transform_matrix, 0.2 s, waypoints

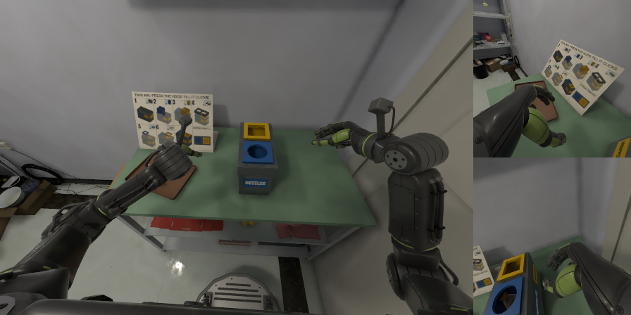R 499 -229 316, 41 65 -65, 85 -52 1, 23, tips 15 28 125, 24 66 125, 6 66 125, -10 40 66, -21 39 59. L 505 195 233, 63 -29 -72, -37 -93 5, 69, tips 15 -5 125, 24 -88 125, 6 -89 126, -10 -40 66, -21 -39 59. Base. Head 3 47. Camera 102 4 643, 68 4 -73, 5 -100 0
right matrix: 0.333 0.851 0.406 0.499 0.553 -0.525 0.647 -0.229 0.764 0.009 -0.645 0.316; gripper: 0.023; thumb: 0.015 0.028 0.125; index: 0.024 0.066 0.125; middle: 0.006 0.066 0.125; ring: -0.010 0.040 0.066; little: -0.021 0.039 0.059
left matrix: 0.687 -0.367 0.627 0.505 -0.235 -0.929 -0.286 0.195 0.688 0.049 -0.724 0.233; gripper: 0.069; thumb: 0.015 -0.005 0.125; index: 0.024 -0.088 0.125; middle: 0.006 -0.089 0.126; ring: -0.010 -0.040 0.066; little: -0.021 -0.039 0.059
base: 0.000 0.000 0.000
head: 0.051 0.820

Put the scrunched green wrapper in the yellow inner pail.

right matrix: 0.332 0.853 0.402 0.500 0.558 -0.521 0.646 -0.229 0.761 0.010 -0.649 0.315; thumb: 0.015 0.027 0.124; index: 0.023 0.066 0.125; middle: 0.006 0.064 0.125
left matrix: 0.750 -0.108 0.653 0.493 -0.057 -0.993 -0.099 0.274 0.659 0.037 -0.751 0.167; index: 0.024 -0.089 0.125; ring: -0.010 -0.040 0.065
base: 0.000 0.000 -0.001
head: 0.059 0.818
